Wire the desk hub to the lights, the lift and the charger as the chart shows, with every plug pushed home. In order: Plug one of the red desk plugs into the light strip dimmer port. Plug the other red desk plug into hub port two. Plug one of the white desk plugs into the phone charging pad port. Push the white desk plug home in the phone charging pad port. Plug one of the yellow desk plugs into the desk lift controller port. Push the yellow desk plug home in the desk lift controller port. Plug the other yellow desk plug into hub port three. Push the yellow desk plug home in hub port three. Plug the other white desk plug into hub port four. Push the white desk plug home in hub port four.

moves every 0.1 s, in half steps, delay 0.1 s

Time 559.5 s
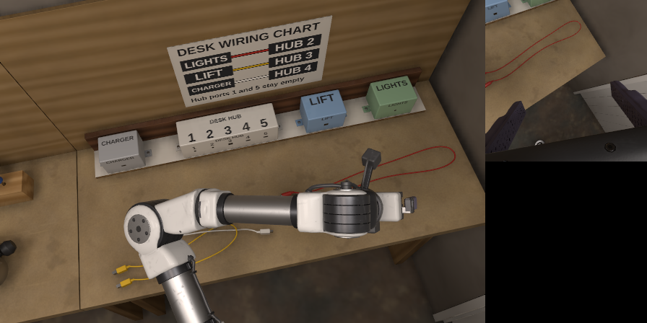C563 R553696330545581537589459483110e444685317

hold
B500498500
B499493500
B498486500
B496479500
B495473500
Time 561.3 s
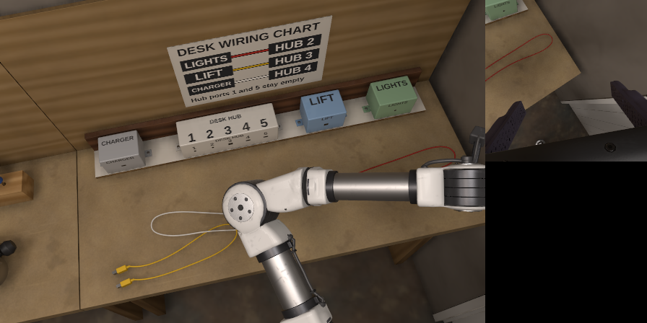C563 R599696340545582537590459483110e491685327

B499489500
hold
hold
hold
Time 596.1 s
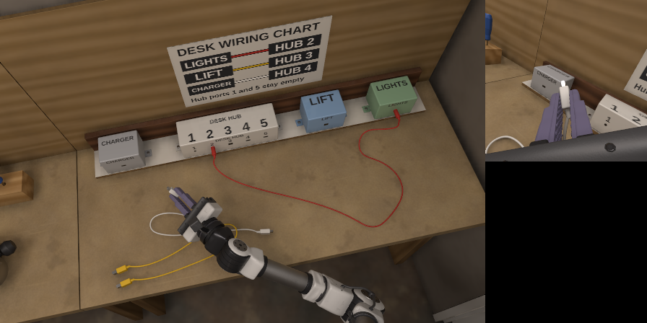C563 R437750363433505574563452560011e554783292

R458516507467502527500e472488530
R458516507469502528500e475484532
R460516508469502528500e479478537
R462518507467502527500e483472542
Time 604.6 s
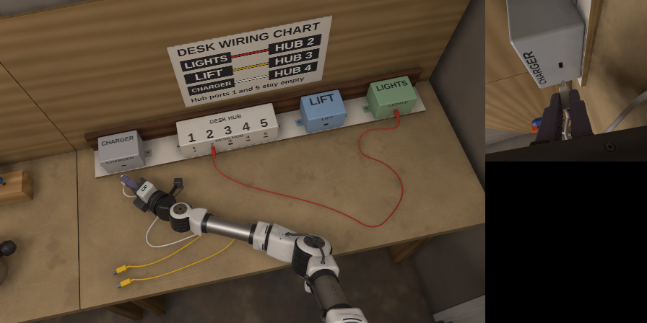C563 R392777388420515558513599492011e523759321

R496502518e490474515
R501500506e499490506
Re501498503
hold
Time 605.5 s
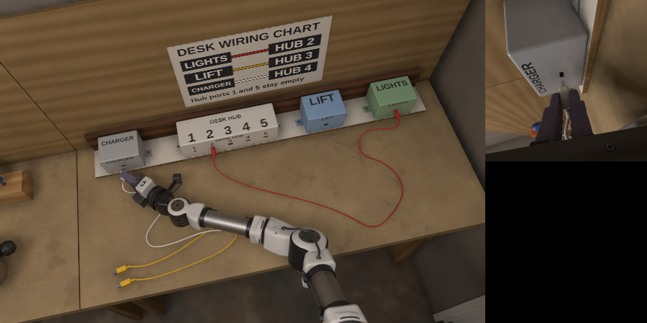C563 R391777389420515558513599492011e520755323

R506494464e516530482
R505494477
hold
hold
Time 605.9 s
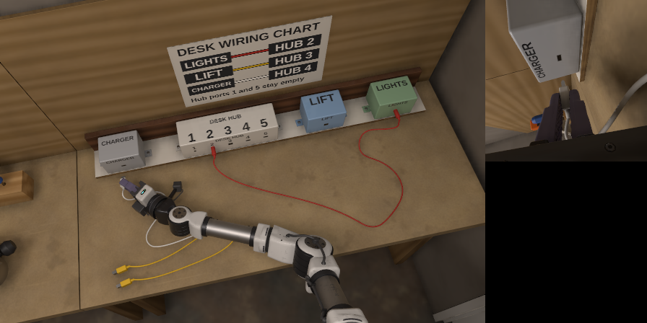C563 R392776384420515558513599492011e524760320

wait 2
R499502513e493504496
R500504526e487506494
R499506535497500501500e485500498
R501506536e488492504
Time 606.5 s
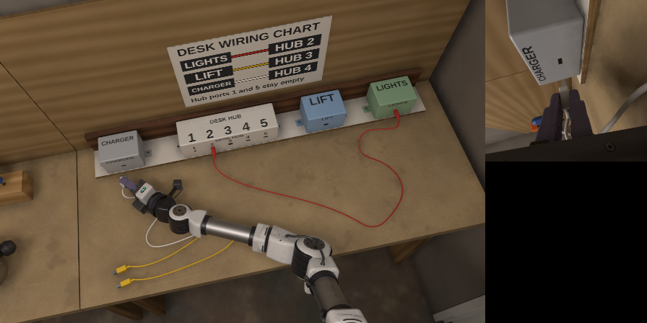C563 R392777386420516558513599492011e522760320

R498504529e489476517
R500502523e494464525
R501500517e498466522
R501500513e498478515
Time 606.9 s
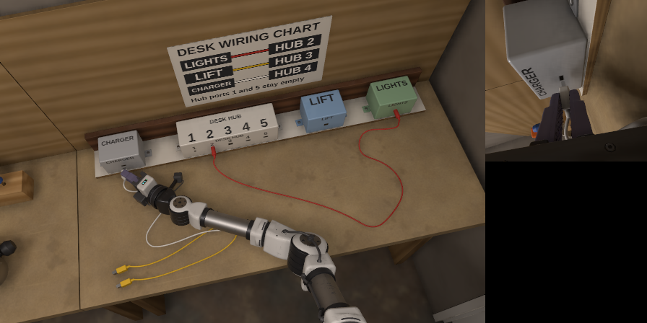C563 R392777392420516558513599491011e520757322

Re499490506
hold
hold
hold
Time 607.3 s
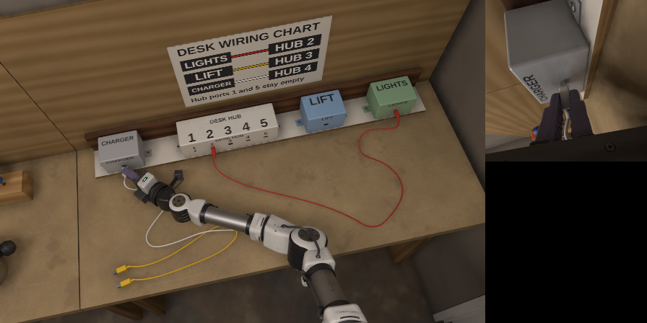C563 R392777393420516558513599491011e520754324

R500496481e509508496
R500492467e514516492
R500492469e511516493
hold
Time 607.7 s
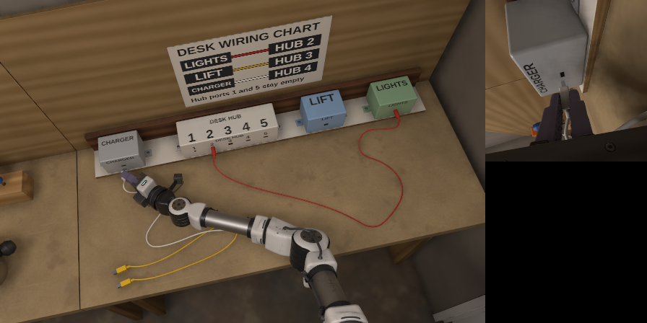C563 R392777389420516558513599491011e521755323

hold
hold
B500501500
R504500500 B501503500
R511500502 B501505500
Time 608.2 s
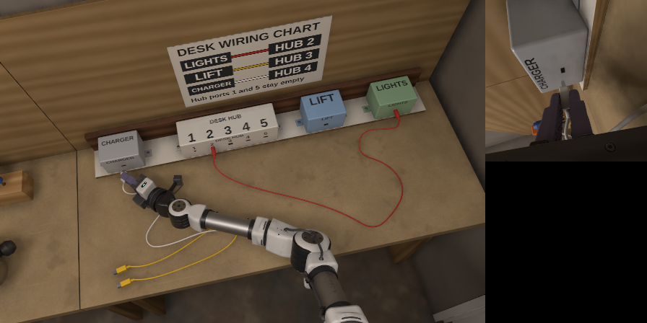C563 R392776389420516558513599491011e522756323

R517500503 B502508500
R521500504 B502510500
R525500501 B503513500
R528502504 B503514500
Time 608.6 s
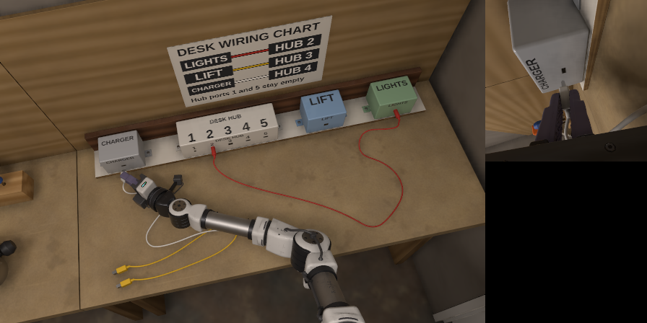C563 R392776389420516558513599491011e522756323

R530500505 B504515500
R532500506 B504516500
R532498506 B504516500
R530500505 B503515500
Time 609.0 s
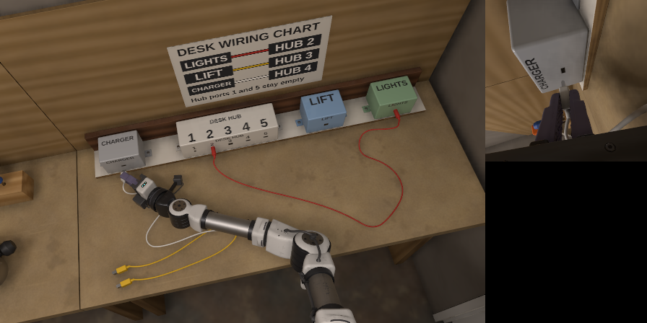C563 R392776389420516558513599491011e522757322

R527498505 B503514500
R526500504 B503513500
R521500504 B503511500
R517500503 B502508500
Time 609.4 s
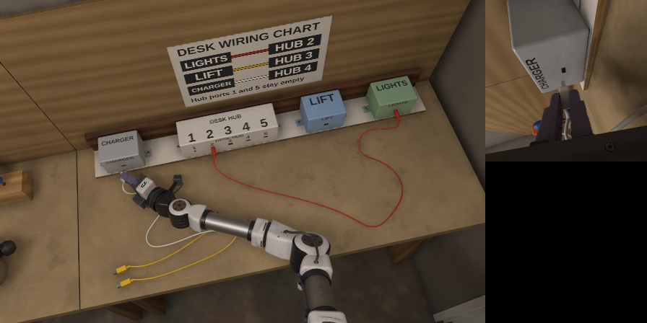C563 R392776389420516558513599491011e521757321

R511498502 B501505500
hold
hold
hold
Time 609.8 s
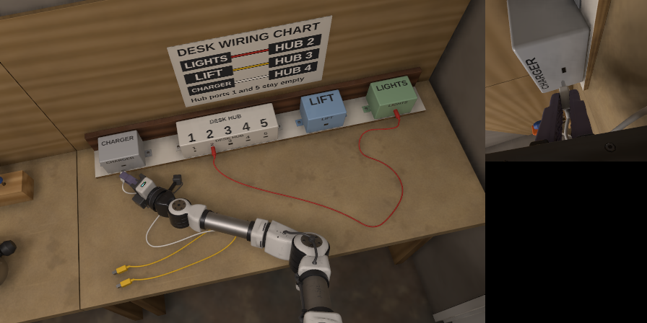C563 R392776389420516558513599491011e521757321

R499506506
R497510512503502499500
R497510517e485514490
R496504518e485510493
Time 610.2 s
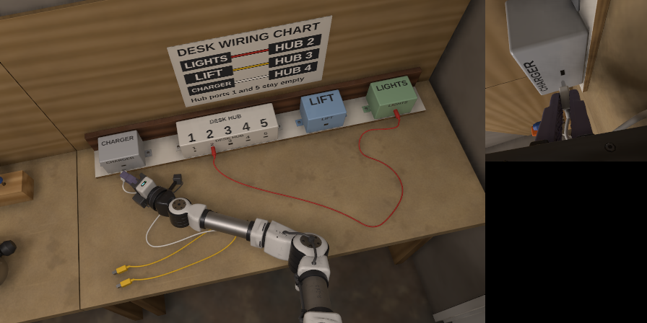C563 R392777390420516559513599491011e520758321

R496502518e487502499
R497500520e489496503
R497500520e491494504
R500504523e491494504
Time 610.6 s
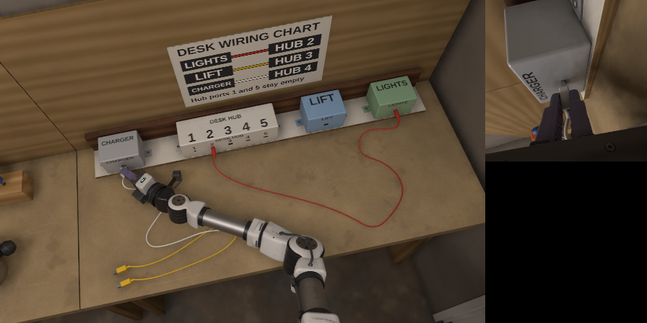C563 R391778393421515559513599492011e518758320

R500504523e491494504
Re492496502
hold
hold
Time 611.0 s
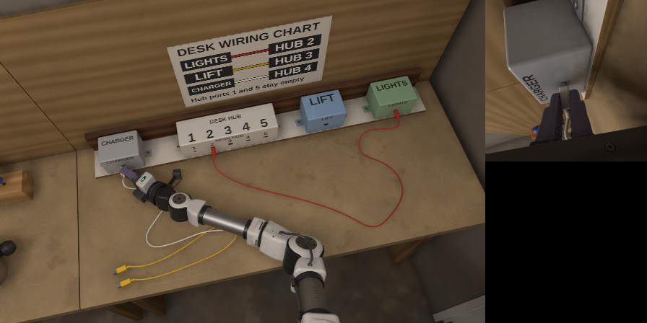C563 R391778394420515558513599492011e517758320

R499504528
R501504532
R502504534
R504504535
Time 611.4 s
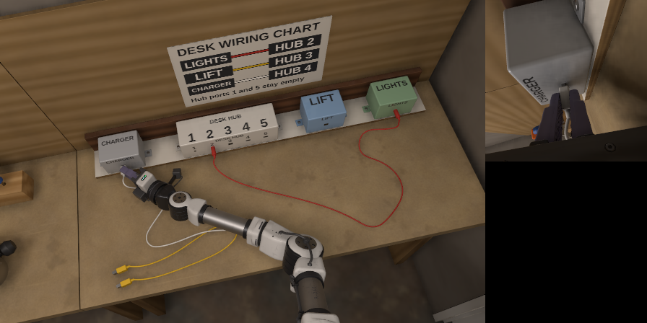C563 R391778394419515557513599492011e517758321

R503504533
hold
hold
hold
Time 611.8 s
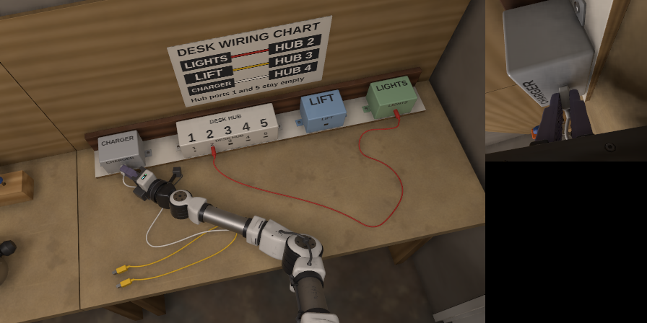C563 R390778395419515557513599492011e517758321

R501502517
R500502504499506497514
R501502503499506497509
hold
hold
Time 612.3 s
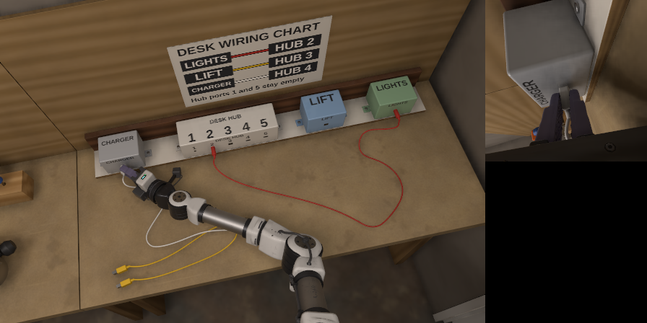C563 R390778395420515558513599492011e517758321

hold
hold
R499500494
R501502472
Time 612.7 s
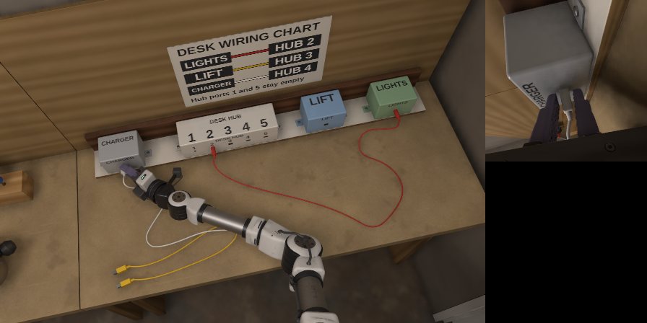C563 R391778396421516559513599492020e517758321

R505504451
R505504458
R503500480
R501500498
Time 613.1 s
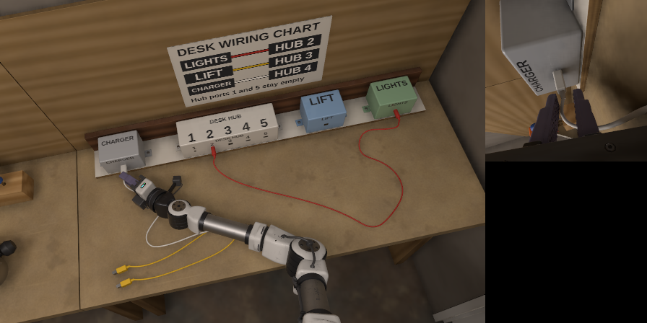C563 R391779389421516559514599492020e520760319

R500502500500500500490
hold
hold
hold
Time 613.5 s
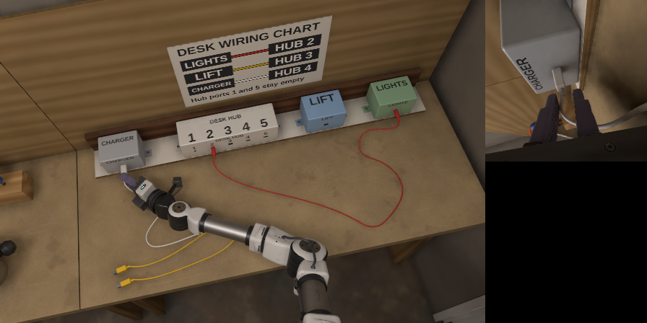C563 R391779388421516559514599492020e520761319

R500500500
hold
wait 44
R499500502
R498500511
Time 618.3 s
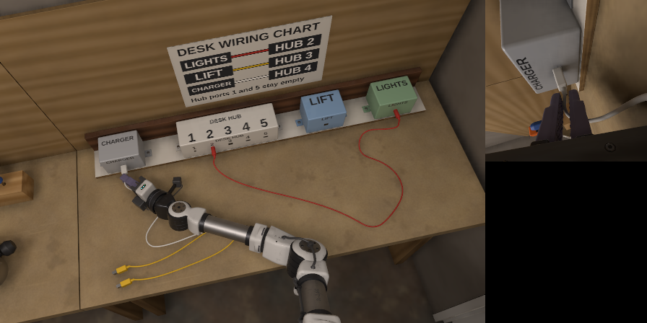C563 R391779388421516559514599492010e520761319

R499500521
R502500527
R505500529
R507502530
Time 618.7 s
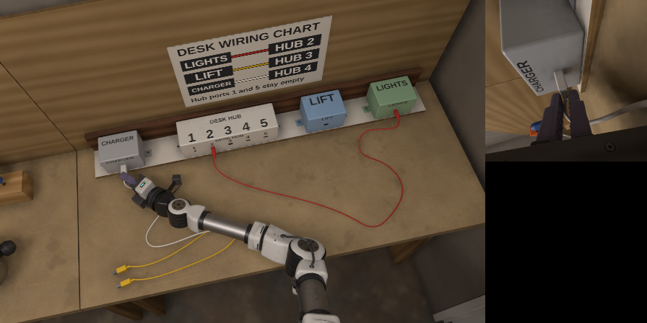C563 R391778390420516558513599492009e519760319

hold
hold
R503504514500506500521
R501504503
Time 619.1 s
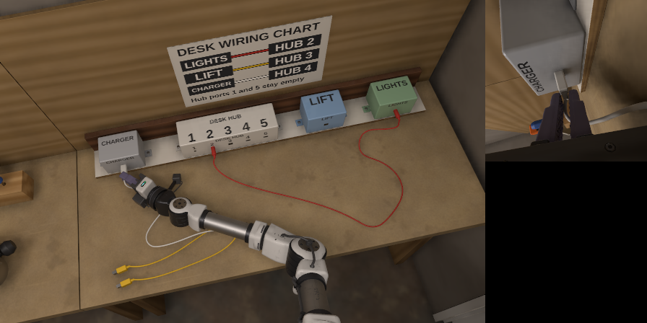C563 R391778390419515557513599492009e519759319

R500502500498504499500
hold
hold
hold
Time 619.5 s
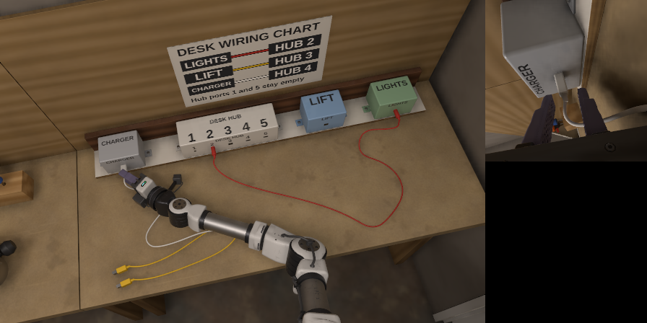C563 R391778390421516559513599491030e519760319

hold
hold
hold
R523494500
R544486501
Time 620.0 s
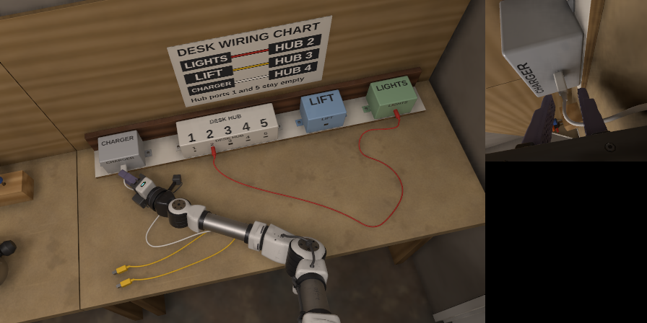C563 R391778390421516559513599491030e519760319

R552476500e556478512
R541472495e549468516
R524480496e529474514
Re512488507
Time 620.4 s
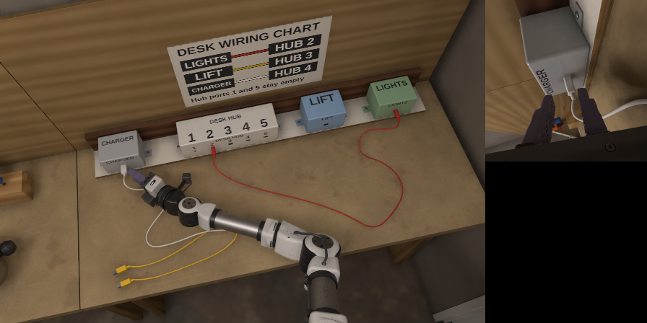C563 R400775389421516559513599491030e529756321

hold
hold
hold
R507492497507502497500
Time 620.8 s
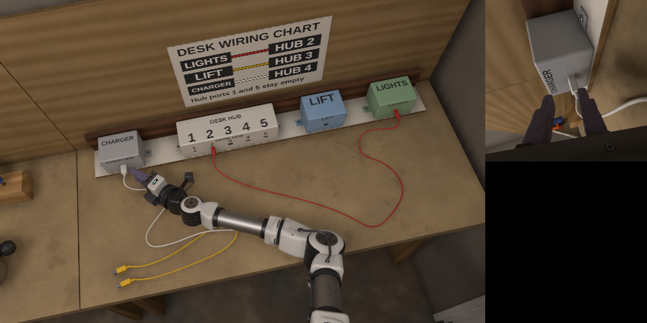C563 R401774389421516559514599491030e530755322

R513486494513506494500
R526476488524510489500e519520481
R538472481529514483500e524532473
R549468474533516478500e533532469
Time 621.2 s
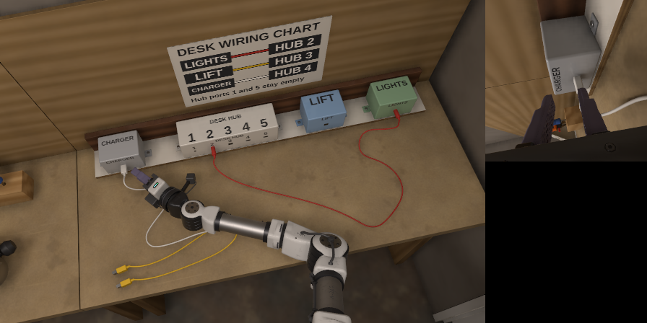C563 R404770388424514564519598502030e532756321

R555472468529516476500e536530468
R561474463529518473500e541520472
R567478457527518472500e544510478
R570482452525520471500e547500485
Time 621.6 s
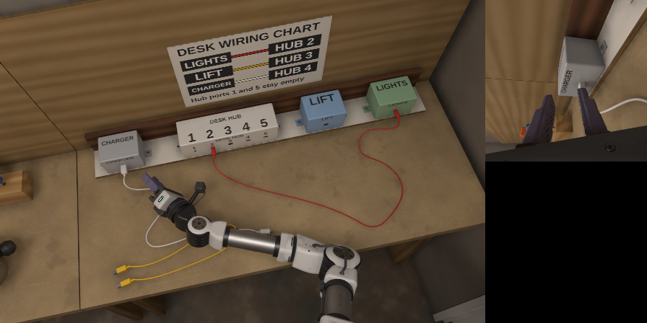C563 R416765381435512575537591518030e540762315

R574484450521520471500e543512473
R575486443519520469500e538520462
R575488441516520467500e536516468
R574492438515520465500e530518467
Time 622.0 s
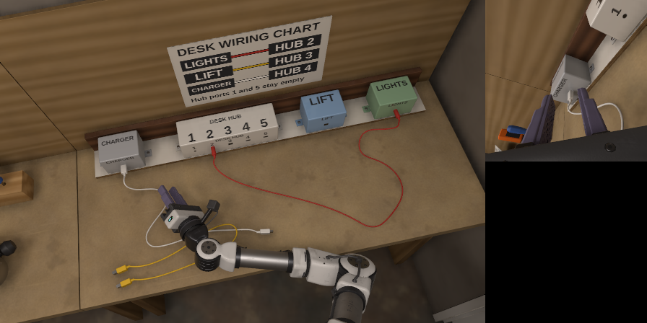C563 R431762370448513584558578523030e548764309

R574494438513520464500e523524463
R572494434511520464500e517518468
R568496432506522464500e511506486
R565498430503520462500e503508488
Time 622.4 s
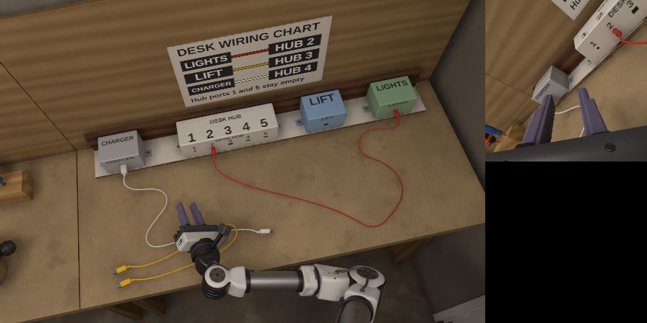C563 R445761356464517592578560520030e554767303

R561500429500520462500e491528473
R553502430497520463500e482542465
R549502429496518462500e466550453
R539502430491516461500e451560443
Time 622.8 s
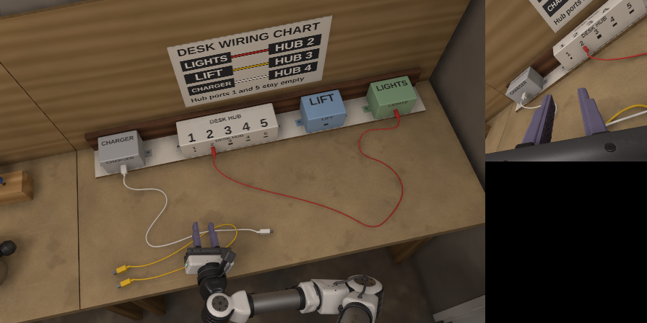C563 R457761342481525595592538508030e554771298

R532502430486516463500e436568432
R520504430483514463500e418568423
R510504431480510464500e409564415
R498506435475506465500e395560404
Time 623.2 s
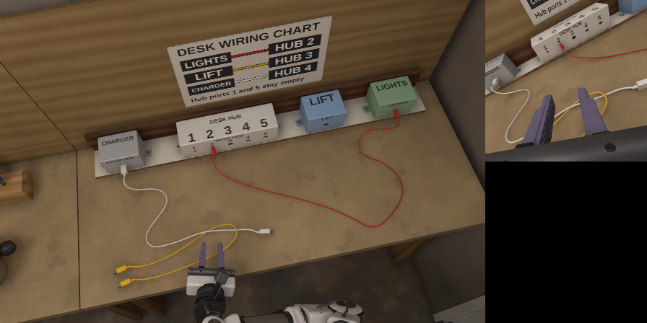C563 R462761328498537593599513497030e543783286

R488506440472504469500e382554379
R476506447471500475500
R469504455472496480500
R465506462471490482500
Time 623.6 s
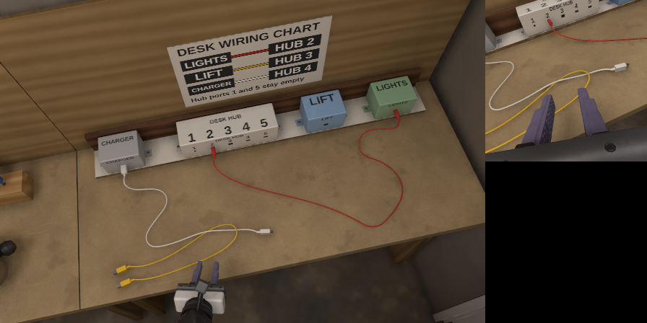C563 R459762317508554584600493495030e520794263

R458508465470486484500e378478341
R449506468468482487500e378458360
R443504474469478493500e381442381
R440506479470474495500e390432396
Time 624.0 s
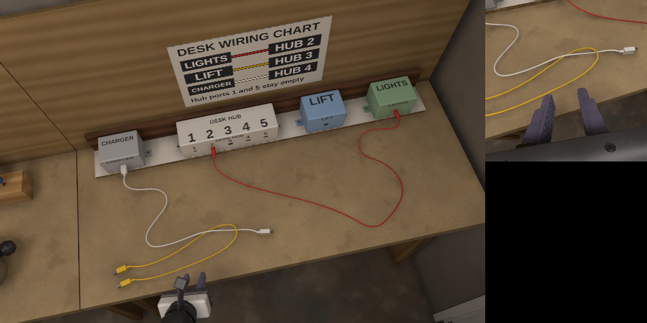C563 R451763310506570571598483508030e495791232

R441506485471470498500e402426415
R442506487473468502500e410422432
R444508491475466503500e421426448
R445510494478466505500e432434465
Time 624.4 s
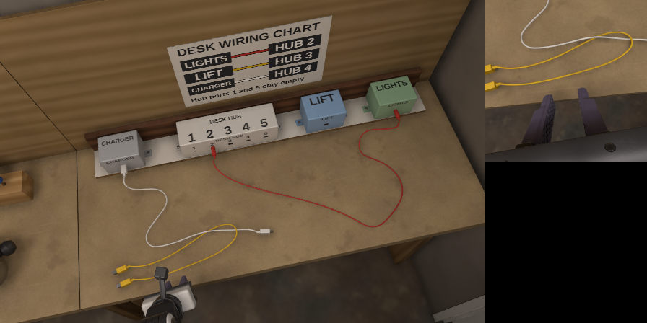C563 R439765308494583555594487531030e475776214

R447508498480464506500e438436478
R450510497481462507500e448450493
R453510499484462507500e452450498
R457510501487462509500e454452502
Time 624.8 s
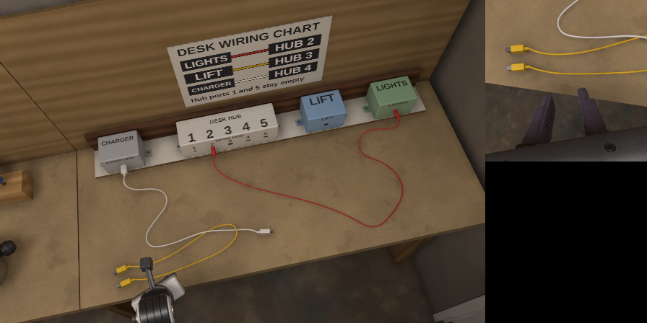C563 R429767307478589539584496555030e462763209

R458508502488462511500e451444503
R460510503489460510500e448438503
R464512506491460511500e448430508
R466512505493460512500e450428511
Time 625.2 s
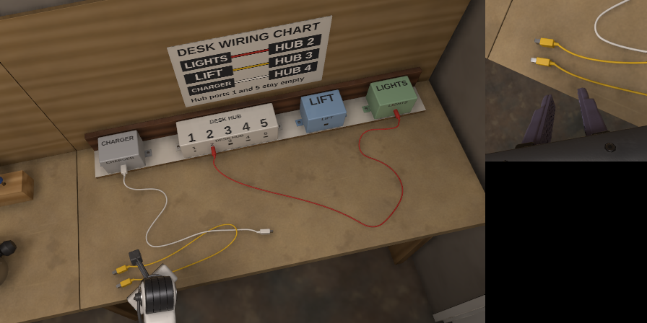C563 R420769308464590524566506575030e452753210

R468512506494462513500e453430518
R471510505497460512500e455430524
R472512506499460513500e458432530
R474512507499460513500e460434538
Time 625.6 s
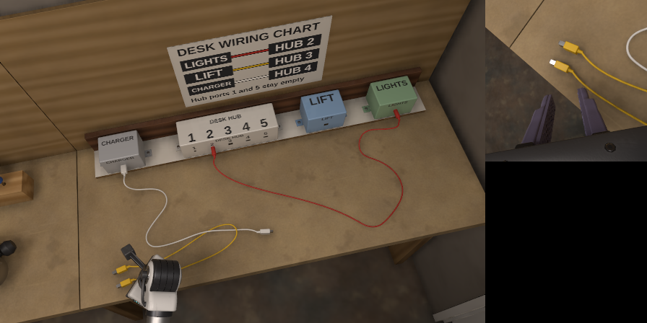C563 R414772309452587509542514590030e442738213

R476512508500462514500e465438542
R479512508502462515500e469442546
R480512506505460515500e472444549
R481514507505460515500e474448552
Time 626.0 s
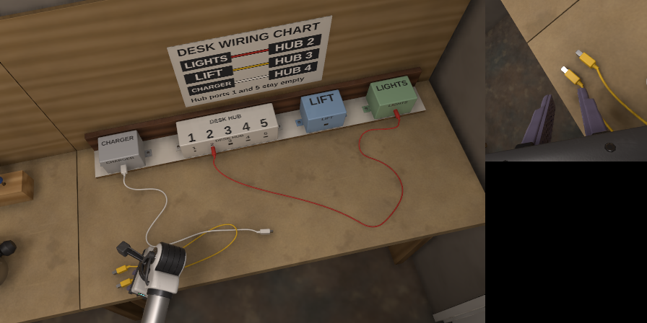C563 R409774310442582495515516598030e435726221

R483514508507462516500e478452557
R486514510507464516500e482454559
R487512509508462517500e485458561
R490512508510462518500e489460564
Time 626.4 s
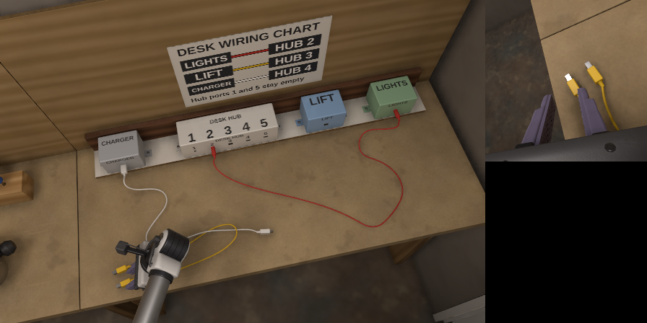C563 R406777312437576483487512598030e430716232

R490514508510464518500e492464566
R493514507510468518500e494468558
R496510507508476514500e497480546
R498506503506484509500e500492531
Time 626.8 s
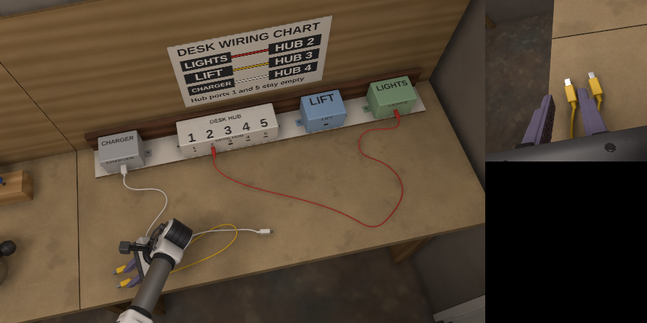C563 R404780313433569472463502593030e429709244

R499502502502492504500
hold
R500500500
hold
R498502499
R490514496500502500500
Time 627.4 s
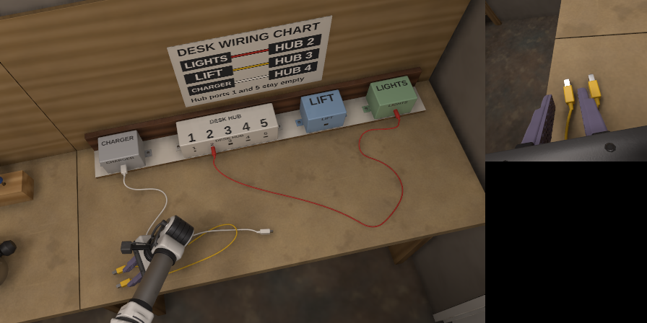C563 R404781314433567469458500591030e428708248

R483530494
R478542493501502498500
R481542493
R487536494
